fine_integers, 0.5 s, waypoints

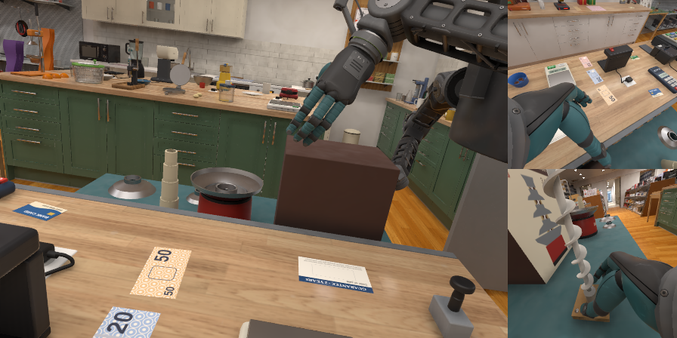R 275 -114 36, 12 67 -73, 99 -17 0, 29, tips 15 16 125, 15 77 126, 6 44 74, -10 40 66. L 561 343 435, 46 -40 -80, -20 -92 34, 96, tips 15 12 123, 21 -106 124, 4 -106 125, -13 -107 122. Base. Camera 604 943 523, 5 -95 -32, -99 -9 12
27542,-11417,3628,-19480,-16483,-7723,2946,1530,1585,12500,1524,7686,12566,589,4376,7417,-989,4041,6576,56095,34298,43549,26523,-1458,7078,9600,1504,1197,12309,2112,-10565,12424,396,-10619,12530,-1256,-10691,12154,0,0,0

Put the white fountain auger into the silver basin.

27533,-11485,3650,-19488,-16487,-7715,1929,1520,2266,12402,1537,6851,12509,690,4367,7407,-991,4051,6528,56107,34271,43535,26523,-1460,7073,9600,1502,1195,12310,2112,-10562,12425,396,-10616,12531,-1257,-10692,12153,-1,2,0
